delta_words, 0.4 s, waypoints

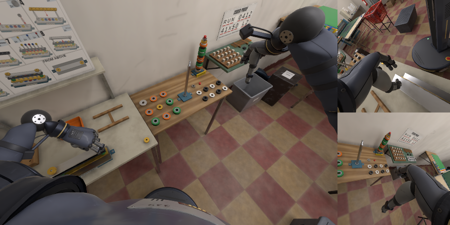R 294 332 432, 0 100 0, 18 0 98, 96, tips 15 -12 123, 21 106 124, 4 106 125, -13 107 122, -28 104 102. L -328 573 207, 0 100 -1, -99 0 10, 41, tips 15 -19 125, 24 -75 126, 6 -75 125, -10 -41 66, -22 -39 60. Base. Camera 1521, 0 82 58, 100 0 0

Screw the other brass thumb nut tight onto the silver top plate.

R right 0 L right 125 down 44 away 59 ccw 23 close 1t500500500i500500500m500500500l500500500 B500500500
